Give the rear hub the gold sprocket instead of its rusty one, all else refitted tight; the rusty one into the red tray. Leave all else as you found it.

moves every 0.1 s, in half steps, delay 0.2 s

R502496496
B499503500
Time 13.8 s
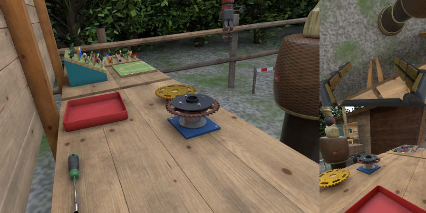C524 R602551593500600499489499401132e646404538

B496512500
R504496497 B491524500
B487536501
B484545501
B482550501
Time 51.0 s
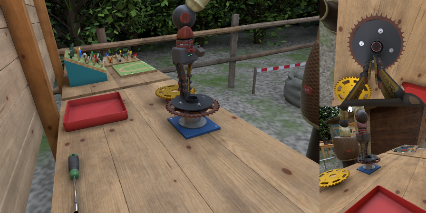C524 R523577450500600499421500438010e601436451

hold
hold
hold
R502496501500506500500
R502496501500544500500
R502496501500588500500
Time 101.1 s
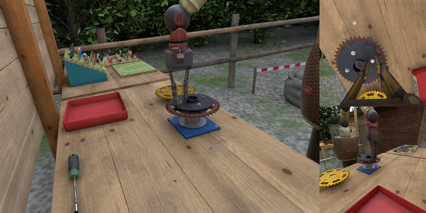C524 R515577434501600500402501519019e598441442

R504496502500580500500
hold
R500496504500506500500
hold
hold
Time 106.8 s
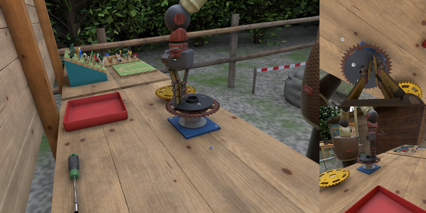C524 R516577433500600499406500535007e598441442

R500496504500370500500
R500496504500370500500
R501496503499370502500
R501496503501370503500
R501496503501372503500
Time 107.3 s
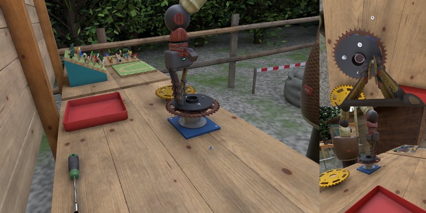C524 R516577434501600499428500430007e598441443

R499496502502372501500
R499496502500372500500
R499496502500370500500
R499496502499378502512
R502496501501420503500
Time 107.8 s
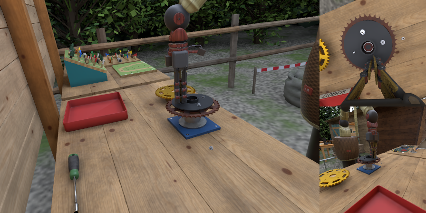C524 R515577434501600499530499405007e598441443

R502494501501466503500
hold
hold
hold
hold
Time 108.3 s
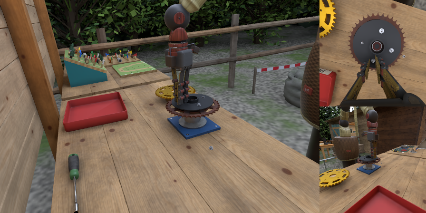C524 R515577434500600499562500422019e598441443

hold
R504498502500508500500
R504498502498550499500
R504496502498596499500
R504496502498624499500
R502496501500628500500
R504496502500628500500
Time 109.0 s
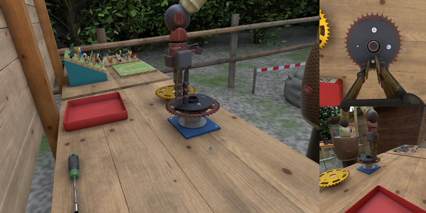C524 R515577434500600499524499403019e598441443

R502496501500628500500
R504496502498630499500
R504496502498630499500
R503496504500630500500
R502496501500628500500
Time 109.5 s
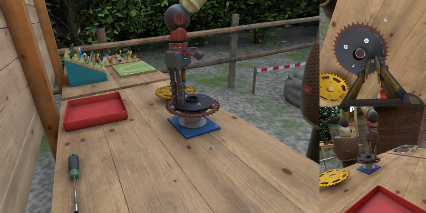C524 R515577434500600499423500436019e598441443

R502496501500628500500
R502496501499628502490
R504496502499630502500
R504496502498622499488
R504496502498580499500
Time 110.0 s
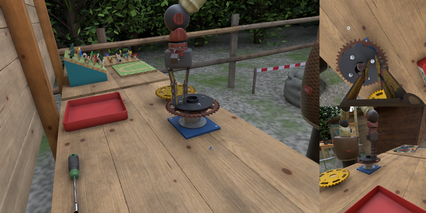C524 R515577434500600500404500530019e598441442

hold
hold
hold
hold
R501496503502450501497
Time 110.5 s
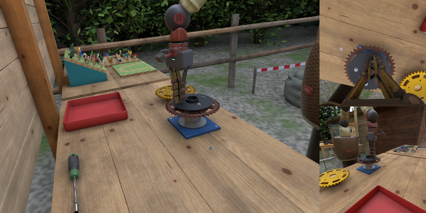C524 R516577433501600499436501577008e598441443

R504496502501402503500
R504496502501372503500
R503496504500370500500
R503496504500370500500
R501496503500372500500
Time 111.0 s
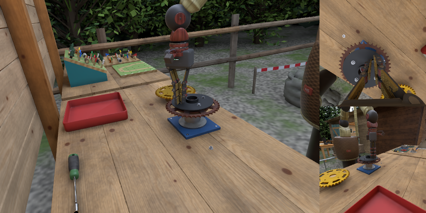C524 R516577434500600499406500534007e598441442

R501496503501370503500
R501496503502370501500
R501496503500370500500
R501496503500372500500
R501496503499372502500
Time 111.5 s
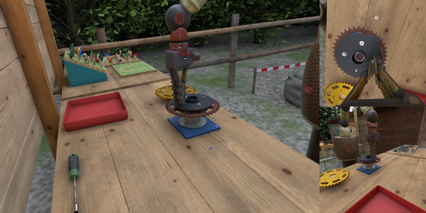C524 R516577434500600500436500423007e598441443

R501496503501372503500
R502496501502370501500
R502494501502378501500
R502490501500420500500
R502486501500466500500
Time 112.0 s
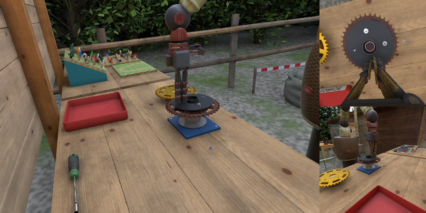C524 R515577434500600500541499409007e598441443

R504486502
R504492502
hold
hold
R501490503
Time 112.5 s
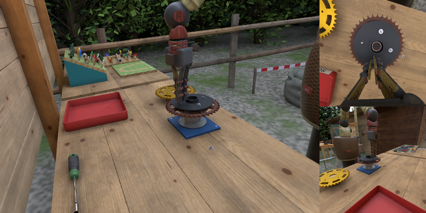C524 R515575434500600500562499422007e598440443

R503486504
R504484502
R506488501
R510480494500506500500
R520470485500512500500
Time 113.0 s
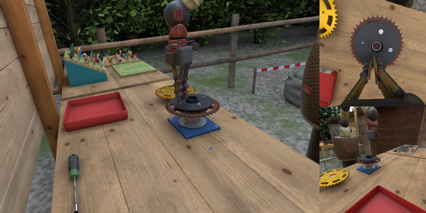C524 R515573434500600500562499421007e599439443

R539470465500524500500
R558482448500536500500
R572492433498546499500
R579496429498550499500
R579496427498554499500
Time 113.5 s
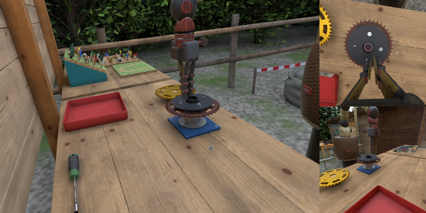C524 R524569426500600500545500411007e606431438

R581500428498554499500
R579506429498552499500
R574520434498548499500
R555550451498536499500
R534580472498522499500
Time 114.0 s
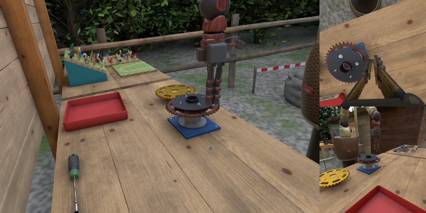C524 R543570407500600500502500400007e615425428

R513596491
R503592499
R502578501
R504566502
R504552500
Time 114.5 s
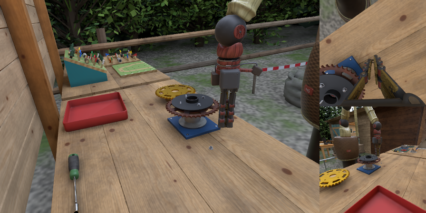C524 R549591402501600499488499401007e608438423

R504544502
R502530501
R501522503500500500515
hold
R502500501
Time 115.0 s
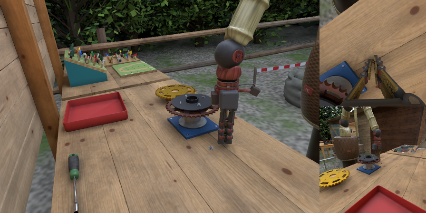C524 R549603402500600499488499401007e604446421

hold
hold
hold
hold
hold
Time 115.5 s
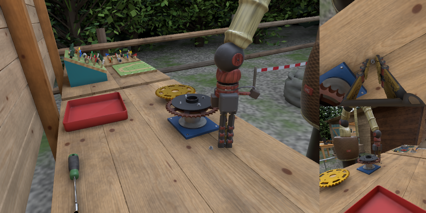C524 R549604401500600499488499401022e604447421

R503476504500500500497
R503452504
R501422503
R505408503
R501390503
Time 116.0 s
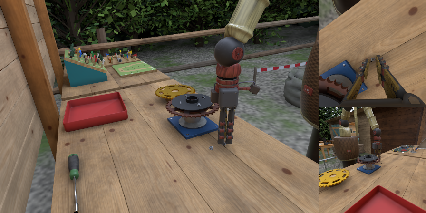C524 R549596402500600499488499401022e607441422

R499386506500502500500
R486392524500514500500
R471412546501528498500
R454446571501544498500
R446480585501554498500
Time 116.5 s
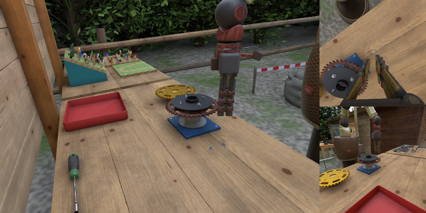C524 R546571406499600499479499402019e615424428

R446498585501554498500
R454502573500546500500
R464508556500536500500
R478518541500526500500
R490524522
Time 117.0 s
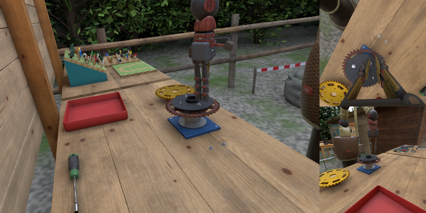C524 R533570424501600499442499418019e609428438

R498522508501504503500
R502512501
hold
R504496502500500500500
hold
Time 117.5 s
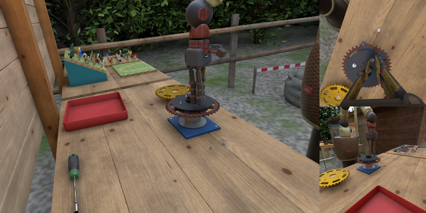C524 R532575426500600499437499422019e607431439

hold
hold
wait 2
R501502503
R500508504
R500512504
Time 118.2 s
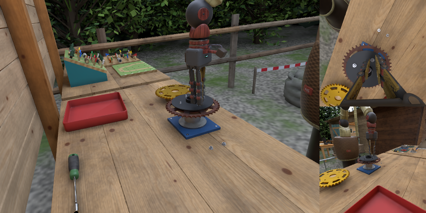C524 R532575426500600499437500422019e606431439

R502510505
R503504504
hold
hold
R502496501500500500481
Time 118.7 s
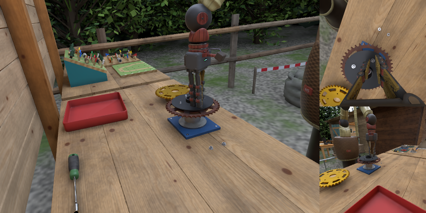C524 R531578427500600499437500422019e605433439

hold
hold
R504498502
hold
hold
hold
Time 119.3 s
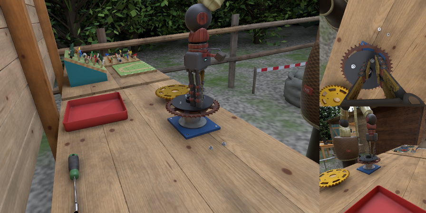C524 R531578427501600499437500422010e605433439

hold
hold
hold
R504496502499500502510
hold
hold
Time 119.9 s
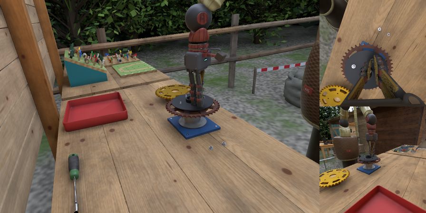C524 R531578427500600500437500422009e605433439

R504496502500494500500
R501496503500460500500
R499496502500432500500
R501496503500442500500
hold
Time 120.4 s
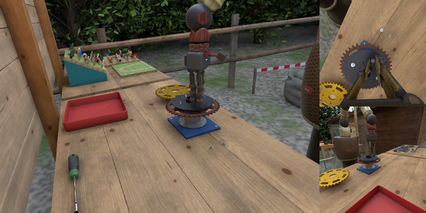C524 R531577427500600499457500410019e605433439

hold
hold
hold
R504496502500500500481
hold
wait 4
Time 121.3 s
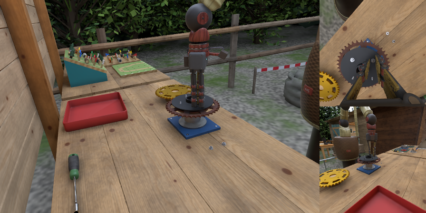C524 R532577427500600500468500405019e605433439

hold
hold
hold
hold
R500496500499500502511
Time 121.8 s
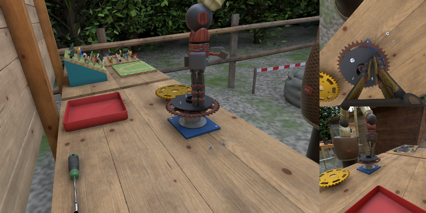C524 R532578427501600500467500405008e605433439

R502496501
hold
hold
hold
hold
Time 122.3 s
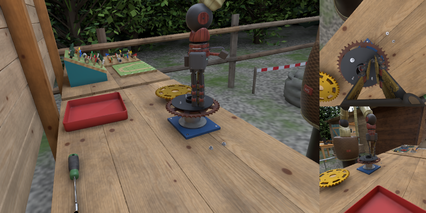C524 R532578427500600499467499405019e605433439

hold
hold
R501496503500482500500
R501496503500448500500
R502496501500440500500
R504496502500462500500
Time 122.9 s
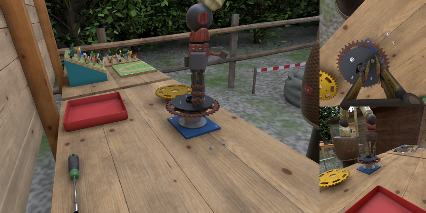C524 R531577427500600499482499402019e605433439

hold
hold
R502498501
R502498501500500500481
hold
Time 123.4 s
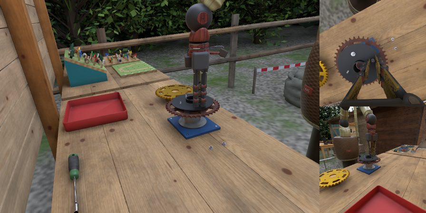C524 R532577427500600499498499400019e605433439

hold
hold
hold
hold
hold
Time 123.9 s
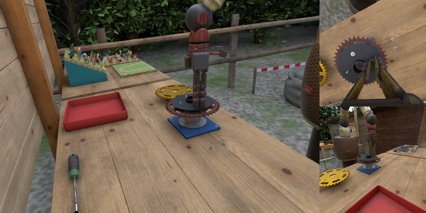C524 R531578427500600499499499400010e605433439

hold
hold
hold
R504496502500500500510
R502496501
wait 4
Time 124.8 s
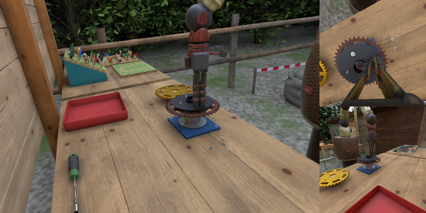C524 R531578427500600500498500400009e605433439

hold
hold
hold
hold
R504496502500480500500
R502496501500442500500
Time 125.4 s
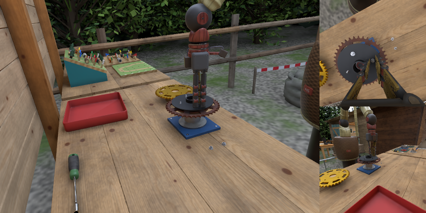C524 R531578427500600499498500400019e605433439

R502496501499432502500
R502496501499458502500
hold
hold
hold
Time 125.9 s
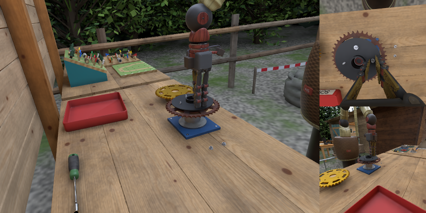C524 R531578427500600499533499406019e605433439

R504496502500500500481
hold
hold
hold
hold
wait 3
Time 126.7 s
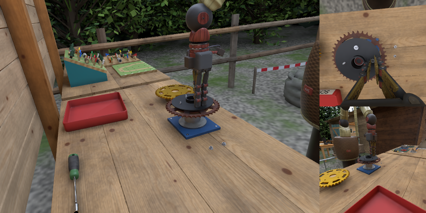C524 R532578427500600499533499406008e605433439

hold
hold
R502514501
R501530503500494500500
R499534502500462500500
R499534502500426500500
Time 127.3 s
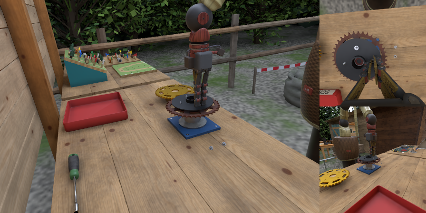C524 R532578427500600500533500406007e605433439

R500534500500404500500
R500534500500404500500
R500534500500436500500
R502534501500472500500
hold
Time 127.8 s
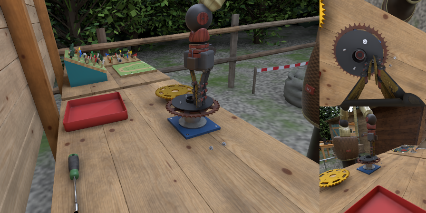C524 R531578427500600499579499438007e604435439

hold
R502514501499454502500
R502500501499410502500
R500496500501386503500
R502496501501384503500
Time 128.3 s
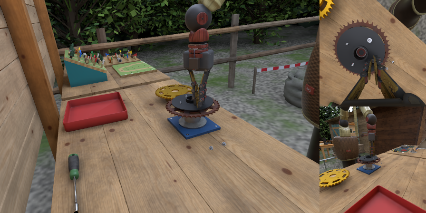C524 R531578427501600499594499465007e604434439

R502496501500382504500
R502496501499390502512
R502494501499426502500
hold
hold
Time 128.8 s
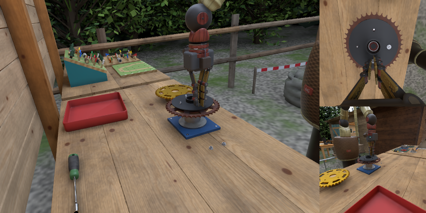C524 R531578426501600499583500556007e605434439

hold
hold
hold
hold
hold
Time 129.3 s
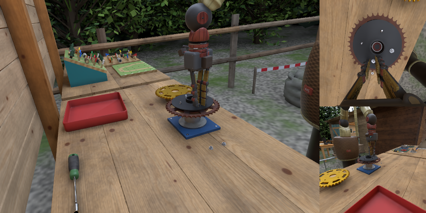C524 R531577426500600499579500561019e605433439

hold
R503498504500508500500
R503498504500548500500
R503498504500594500500
R504496502500622500500
R504496502500628500500
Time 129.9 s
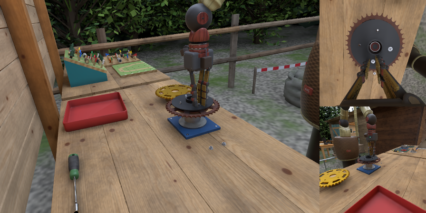C524 R531577427500600499594500534019e605433439

R504496502498630499500
R504496502498630499500
R502496501498630499500
R502496501500628500500
R502496501500628500500
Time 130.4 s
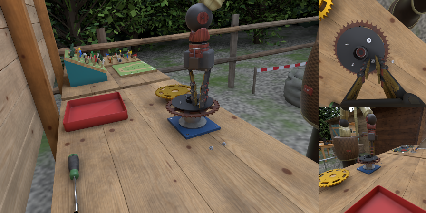C524 R532577427500600499572499431019e605433439

R504498502500628500500
R503496504498630499500
R503496504498630499488
R501496503498630499500
R502498501500620500481
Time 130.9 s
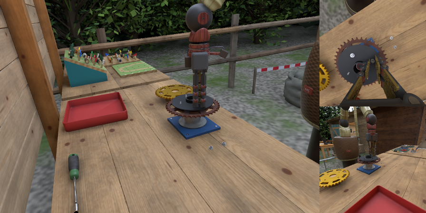C524 R532577427500600499470499405019e605433439

R504496502500580500500
R504496502
hold
hold
hold
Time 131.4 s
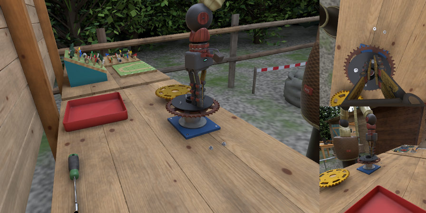C524 R532577427501600499423500437008e605433439

hold
hold
R499496502499450502500
R499496502499400502500
R499496502499372502500
R499496502499370502500
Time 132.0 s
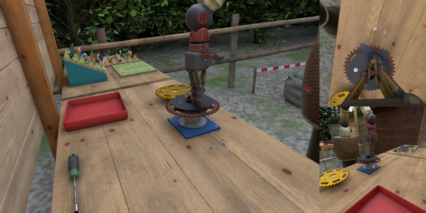C524 R532578427501600499437500422007e605433439

R499496502501368503500
R499496502501368503500
R499496502501368503500
R499496502500370500500
R500496500500370500500
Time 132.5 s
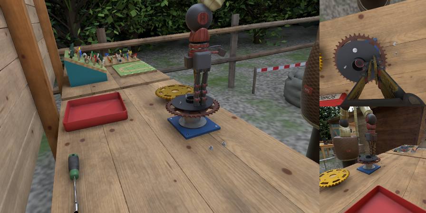C524 R532577427500600499531499405007e605433439

R500496500501370503500
R500496500501370503500
R500496500501370503500
R500496500500370500500
R500496500500378500512
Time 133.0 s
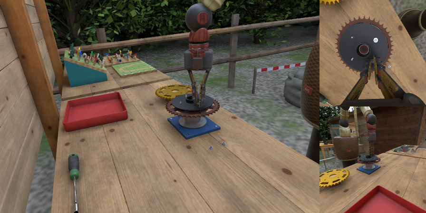C524 R531577427500600499600500497007e605433439

R502496501499420502500
R501496503499466502500
hold
hold
hold
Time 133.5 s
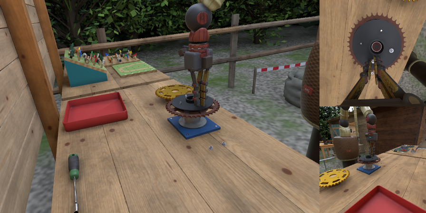C524 R531577426501600499579500561008e605433439

hold
hold
hold
hold
R504496502500508500500
R504496502500548500500
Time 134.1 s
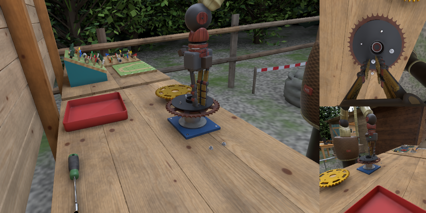C524 R531577427501600499579500561019e605433439

R504496502500594500500
R504496502500622500500
R504496502500628500500
R504496502500630500500
R502496501500630500500
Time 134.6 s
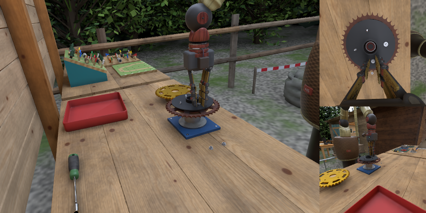C524 R531577427500600499600500502019e606433439

R501496503498630499500
R501496503498628499500
R503496504498628499500
R504496502500628500500
R504496502500630500500
